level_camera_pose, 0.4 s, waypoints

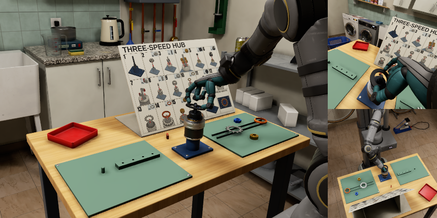R 94 292 790, -38 87 -31, -58 4 81, 32, tips 13 10 92, 13 70 92, 5 38 53. Base. Camera 422, 1 36 93, 100 -3 0
R523573447462587469442504581032t500500500i500500500m500500500 B500500500

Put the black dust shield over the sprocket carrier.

R523575447462587469442504581017t501515497i502485496
